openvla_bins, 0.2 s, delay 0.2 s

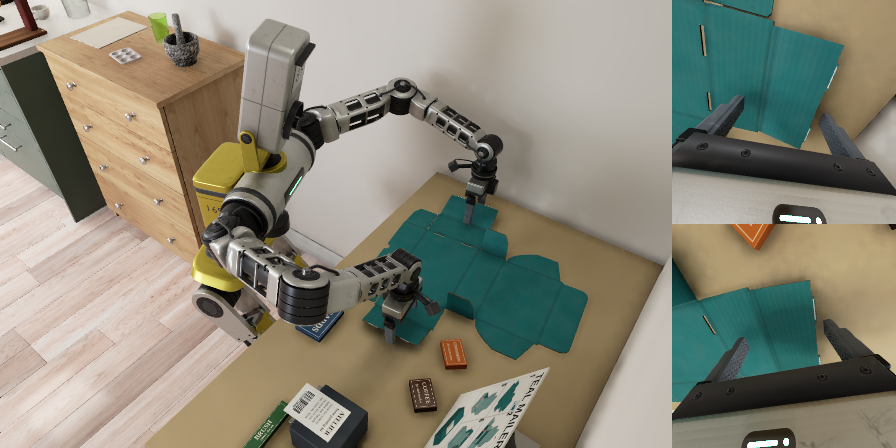R 158 232 1290, 7 69 72, -53 64 -56, 105. L 407 -43 1578, -1 78 63, 53 -53 66, 105. Base. Camera 1082, -3 -74 -68

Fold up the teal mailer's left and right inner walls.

128 128 128 129 128 128 243 128 128 128 128 128 128 244 128 128 128
